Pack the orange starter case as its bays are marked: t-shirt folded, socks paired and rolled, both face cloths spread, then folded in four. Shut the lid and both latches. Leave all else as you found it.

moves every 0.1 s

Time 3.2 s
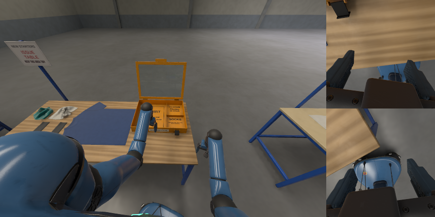C543 R571695339500600500594500465094e559650262 L470681383500600500594500465094e459646307 E521543

hold
E490508
E466528
E438551
E423564
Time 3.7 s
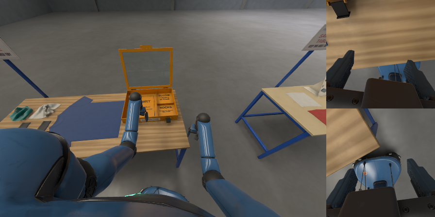C551 R553692351500600500598500480094e553647273 L446678378500600500598500480094e447643302 E511550

E431557
E456537
hold
hold
hold
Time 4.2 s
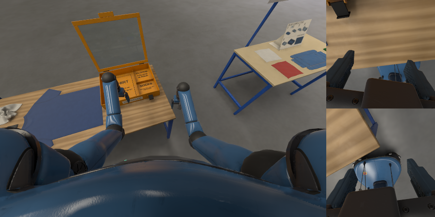C560 R528689362500600500600500500094e544644285 L419675368500600500600500500094e434640293 E500560

hold
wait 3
B500503501
B499508502
B498513504
B498517506
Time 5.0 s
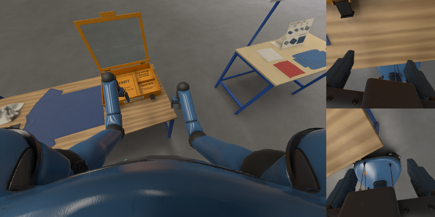C560 R528689362500600500600500500094e544644285 L418675367500600500600500500094e434640293 E500560

R497499499 B497522507
B497527508
B496531510
B496534511
B495537512
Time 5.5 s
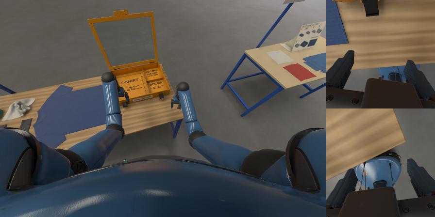C560 R528689362500600500600500500094e546644285 L418675367500600500600500500094e436640293 E500560

B495541513
B494545514
B494548515
B493550516
B493552517
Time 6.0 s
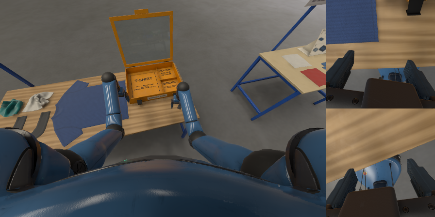C560 R528689362500600500600500500094e544644285 L418675367500600500600500500094e434640293 E500560

B493554517
L500499499 B493556518
B492557518
B492557518
B492558519
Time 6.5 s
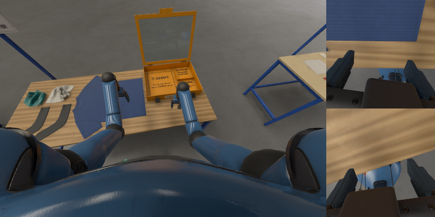C560 R528689362500600500600500500094e547644285 L418675367500600500600500500094e438640293 E500560

B492558519
B492558518
B492557518
B493556518
B493555518
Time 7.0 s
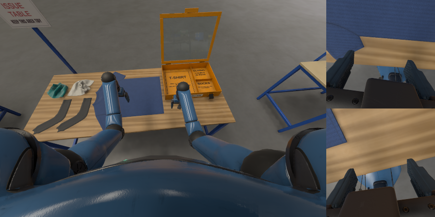C560 R528689362500600500600500500094e547644285 L418675367500600500600500500094e438640293 E500560

B493553517
B493550516
B494547515
B494545514
B495541513
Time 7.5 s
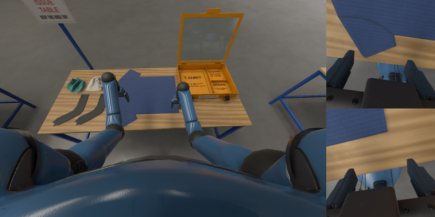C560 R528689362500600500600500500094e547644285 L419675367500600500600500500094e437640293 E500560

B495538512
B496534511
B496531510
B497526509
B497522507
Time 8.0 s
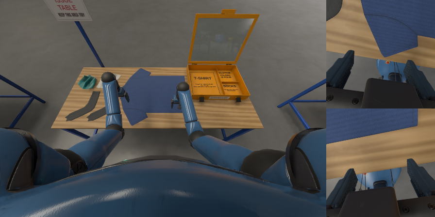C560 R528689362500600500600500500094e544644285 L419675367500600500600500500094e435640293 E500560

B498517505
B498513504
B499508503
hold
hold
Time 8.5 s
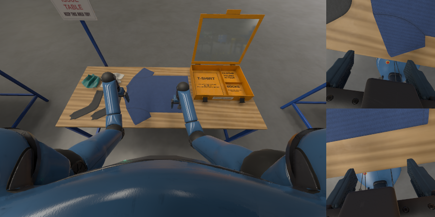C560 R528689362500600500600500500094e544644285 L419675368500600500600500500094e435640293 E500560

hold
hold
hold
hold
hold
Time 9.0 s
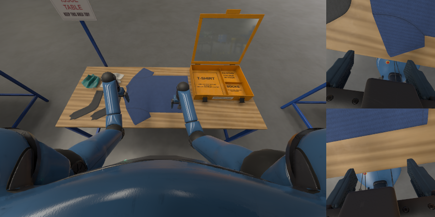C560 R528689362500600500600500500094e544644285 L418675367500600500600500500094e434640293 E500560

R500503500e500503500 L500503500e500503500
R501509500e500510500 L501509500e500510500
R501516500e500517500 L501516500e500517500
R500522500e500521500 L500522500e500521499
R500527500e500522499 L500527500e500522499
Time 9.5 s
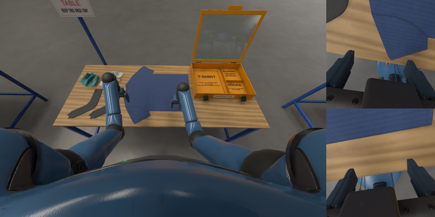C560 R528690362500600500600500500094e544644285 L418676368500600500600500500094e434640293 E500560

R499526500e500521499 L499526500e500522499
R500521499e500521500 L500521499e500521500
R500519499e500521500 L500518499e500520500
R500519499e500520500 L500519500e500520500
R500520500e500520500 L500520500e500520500
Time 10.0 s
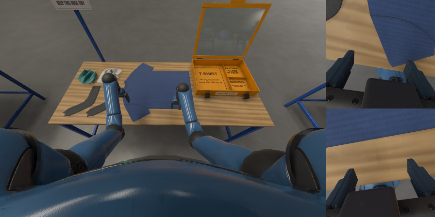C560 R528691362500600500600500500094e544643285 L418677368500600500600500500094e434639292 E500560

R500520500e500520500 L500520500e500520500
R500518500e500520500 L500519500e500520500
R500518500e500520500 L500518500e500520500
R500517500e500520501 L500516499e500520501
R500511500e500517501 L500511499e500517501
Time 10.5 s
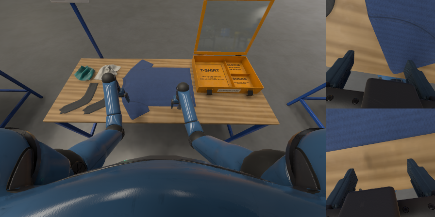C560 R528690362500600500600500500094e544643285 L418676367500600500600500500094e434639292 E500560

R500504500 L500504500
hold
hold
hold
hold
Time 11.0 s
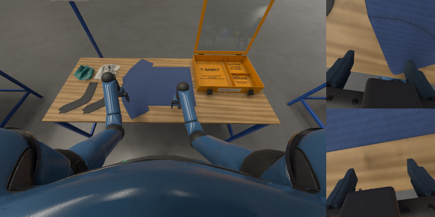C560 R528689362500600500600500500094e544644285 L418675368500600500600500500094e434640293 E500560

R509501503500500500494 L507506494500496500494
R518503506500500500487 L514511488500491500487
R521503507 L516512486500490500500
R521503507500500500481 L516512486500490500481
R520503508 L516512486500490500500
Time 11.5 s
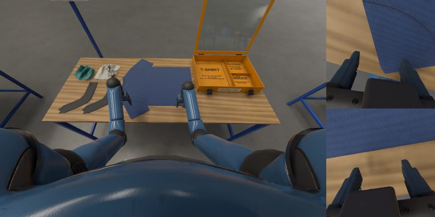C560 R538691366500600500600500500075e546644287 L425681361500600500599500516075e437644286 E500560

R520503508500500500494 L515512487500489500494
R520503507 L515513487500489500500
R520503507500501500494 L515513486500490500494
R520503507 L516512486500490500500
R520503508501500500493 L516512486500490500493
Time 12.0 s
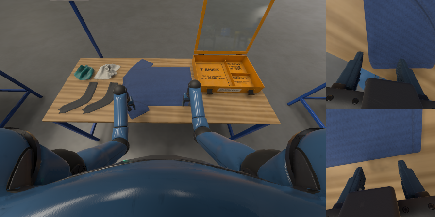C560 R548693369500600499600500499063e550642290 L433687355500600500594500534063e441648277 E500560

R520503508 L515512486500490499500
R520503507500500499494 L515512487500490499494
R520503507 L515512487500490500500
R519502507 L514512487500491500500
R511501504 L509507492500494500500
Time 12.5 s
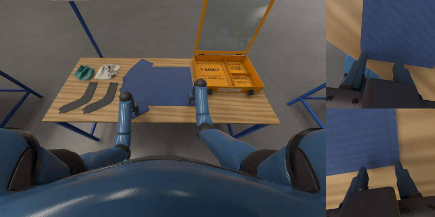C560 R559694374500600500600500499050e554640294 L442695347500600500586500552050e443651269 E500560

hold
R500500500
hold
L500501500
R500504500 L500504500
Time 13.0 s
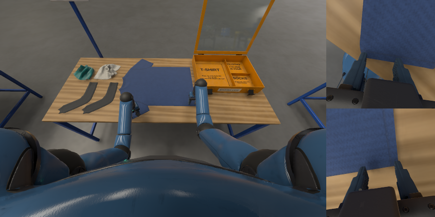C560 R559695374500600500600500499050e555640294 L442695347500600500585500553050e444651268 E500560

R500508500 L500508500
R499510500500501500500 L500510500
R499509500 L500509500
R499505500 L500505500
R500501500
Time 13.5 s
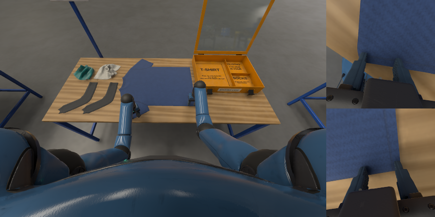C560 R559699374500600500600500498050e554640294 L442699347500600500585500552050e443651268 E500560

L500500499
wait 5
L500500500
hold
hold
R501500500
R501501500 L500501500
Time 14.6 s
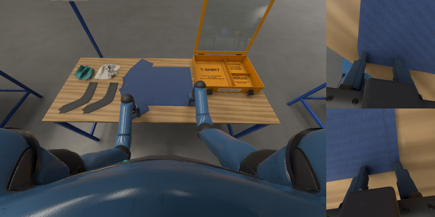C560 R559699374500600500600500498050e554640294 L442699347500600500585500552050e443651267 E500560

R500502500
R500503500 L500502500
R500504500
R500504500
R500504500 L500501499
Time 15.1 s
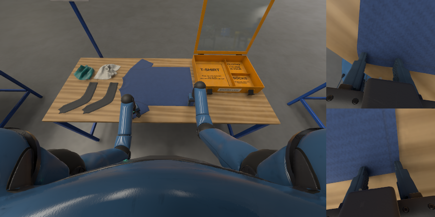C560 R559700374500600500600500498050e555640295 L442700347500600500585500552050e444651268 E500560

R500505499 L500502500
R500504499
L500501501
R499504499499500501494 L500502500500501500494
L500502500
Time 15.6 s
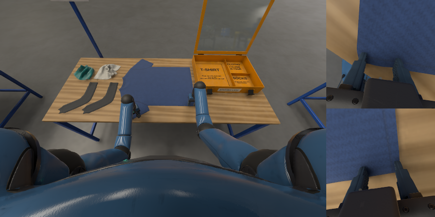C560 R559700375500600501600500498050e554640295 L442700347500600500585500552050e443651268 E500560

R498504499499500501490 L500502500500500500490
R497504500
R496504499499500500495 L500503501499500500494
R496504499
R496504499500500501495 L500503500500500500495
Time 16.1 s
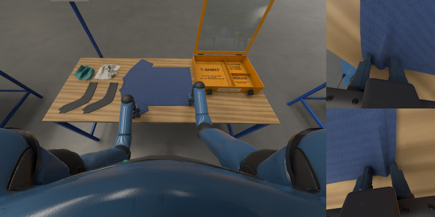C560 R558700375501600500600499498036e554640295 L442700347500600500586500552035e443651268 E500560

R496504499
R497504499499499501495 L500502500500500500495
R497504499
R496504499499500500495 L500503500499500500495
R496504499
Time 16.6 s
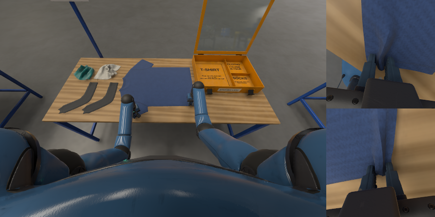C560 R557700375501600501600499498021e553640295 L442700347500600500586500552021e443651268 E500560

R496505499499500501495 L500503500500500500495
R496504499
R496504499499500501495 L500503499500499500495
R496504499
R496504499499500500494 L499503500499500500494
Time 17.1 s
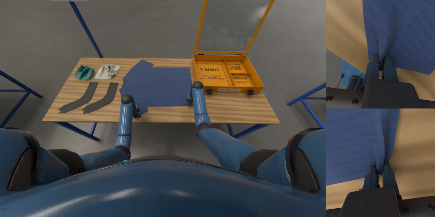C560 R555700375500600500600500498013e553640295 L442700347500600501585499552012e443651268 E500560

R496504499499500500494 L499503500499500500494
R496505499
R496504499
R496504499
R497504499 L500504500
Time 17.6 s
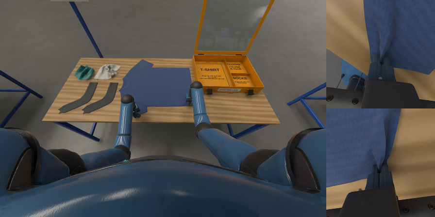C560 R554700375501600500600499498005e552640295 L442700347501600500585499552005e443651268 E500560

hold
hold
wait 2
R498500496500499501500 L499498497
R498495493 L499492493
R499491491499499501500 L500488492
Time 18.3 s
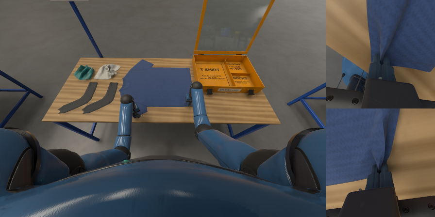C560 R553699373500600501600500499005e552641292 L442699345501600500585500552005e443651266 E500560

R500490489 L500486491500500501500
R501491489 L500488489
R501493488 L500491488
R500496488 L500494488
R499497487 L499495487
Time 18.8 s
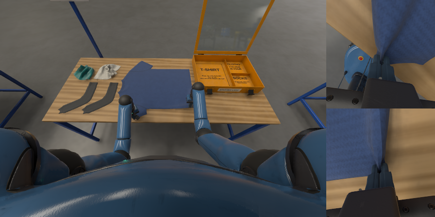C560 R553695367499600500600501499005e552644288 L442693340500600500585500552005e443652262 E500560

R500498486 L499496486
R500498485 L500496485
R500498483 L500497484
R500498482 L500497482
R500498482 L500497481501500501500
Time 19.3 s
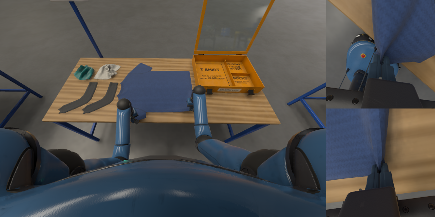C560 R553694358499600500600501499005e552647279 L442691331500600500585500552005e444653254 E500560

R500498481 L500497481
R500498479 L500497480
R500499478 L499497479
R500499477 L499498478501500500500
R500499477 L500498476
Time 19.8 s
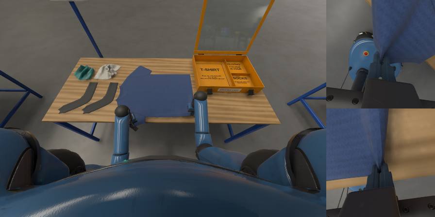C560 R553693348499600500600501499005e552651269 L442690321499600501585500552005e444653242 E500560

R500499476 L500498475501500501500
R500499474 L499498475
R500499473 L499499474
R500500473 L500499472501500501500
R500500472 L500500471
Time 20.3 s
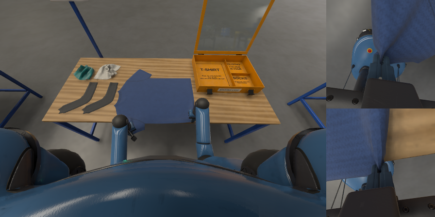C560 R553693333499600500600501499005e552653255 L442689306497600503585500552005e444651226 E500560

R500500473 L500500473
R500500483 L500499483
R500500494
hold
L500501501500500500500
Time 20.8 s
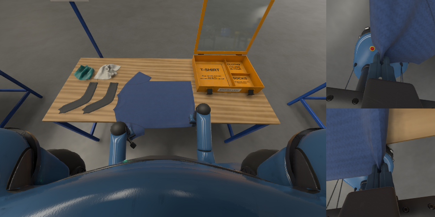C560 R553693325499600500600501499005e552653248 L442689298497600504585501552005e444649218 E500560

hold
hold
hold
hold
hold
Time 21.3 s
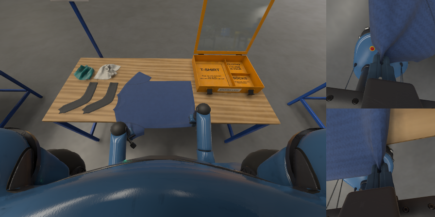C560 R553693325499600500600501499005e552653248 L442689298497600504585500552005e444649218 E500560

hold
hold
hold
hold
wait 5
R500496502502500500500 L500491506503501502500
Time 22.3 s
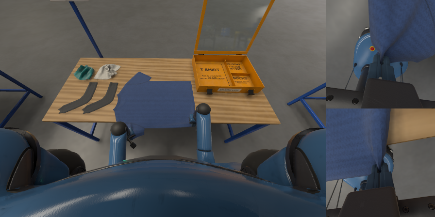C560 R553693325499600500600501499005e552653248 L442689298497600504585500552005e444649218 E500560

R499492505503500500500 L499483512506503503500
R499492506503500500500 L499480514506505503500
R500493506503500499500 L499481515505505503500
R500493507503500499500 L500483516505505503500
R499492508503500500500 L499484517505505503500
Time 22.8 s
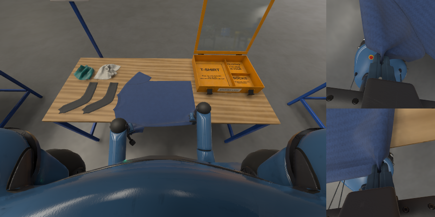C560 R553689328500600505600500499005e552653249 L441680305493599514589500546005e443650223 E500560

R499493508503500500500 L499485518505506502500
R500494507 L499486519505506502500
R500495507501500500500 L499488519503506501500
R500495508 L499489520502507501500
R499496509 L499490521502507501500
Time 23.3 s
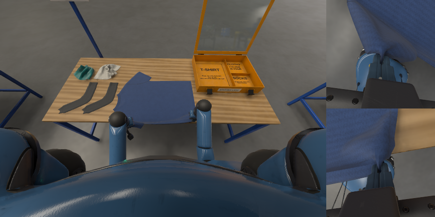C560 R553686333500600509600500499005e552653252 L441672316492597523594500534005e443652232 E500560

R499496510 L499491522502507501500
R500496510 L499492524502508500500
R500496510 L500492525501509500500
R499496511499500500500 L499492526501509500500
R499496512 L499493527501510500500
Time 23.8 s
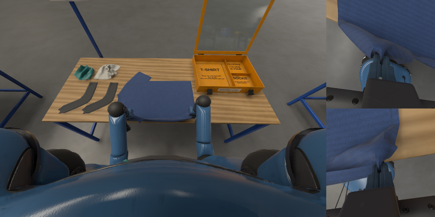C560 R552684339500600508600500499005e552653259 L440668330495596526598500519005e444653247 E500560

R500497512499500500500 L499495528501510500500
R500498511499500500500 L499495528501509501500
R500498511499500500500 L499496527501510500500
R500499511499500500500 L499497526501510500500
R500500510498500500500 L498500525500509500500
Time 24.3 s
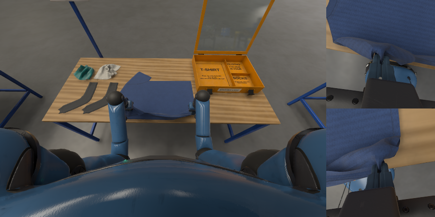C560 R552683345500600506600500499005e552651266 L440666345500596528600500500005e443652261 E500560

R500500510498500500500 L498502525499509500500
R500502510498500500500 L498504525498510500500
R500503509498500500500 L499506525498510501500
R500503509497500500500 L499508525497509501500
R500504510497500500500 L499510524496509501500
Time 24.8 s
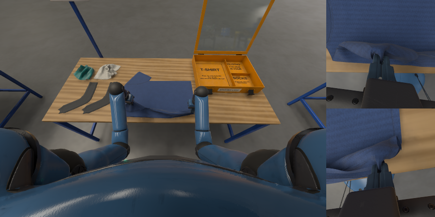C560 R552684350500600501600500499005e552649273 L439669359504597523598500482005e442649275 E500560

R500505509497500500500 L498511524496509501500
R500504509496500500500 L498511523496509501500
R500504509496500500500 L498511521496509501500
R500504509496500500500 L498511520496508502500
R500504509496500500500 L499511520496507502500
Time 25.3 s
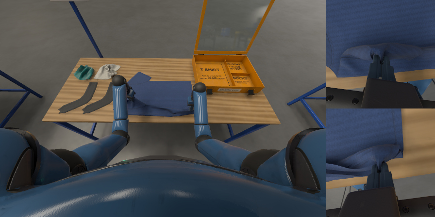C560 R552687355500600493600500499005e552646281 L438675371505599514594500466005e441644288 E500560

R500505508496500500500 L499511519496507502500
R500505508495500500500 L499511518496506502500
R500505508495500500500 L499512517496506502500
R500505508494500500500 L499513516496506502500
R500505508494500500500 L498514516496506502500
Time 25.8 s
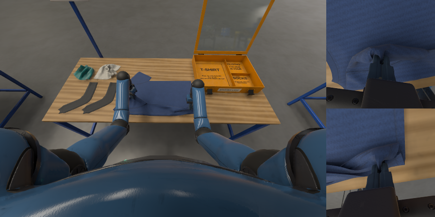C560 R552690359500599485600500499005e552642290 L437682380503600506590500456005e441636299 E500560

R500505508494500501500 L498515515496505502500
R500506507493500501500 L499515515496505503500
R501506507493500500500 L499515514496504503500
R501505507493500500500 L499514512496504503500
L499509507
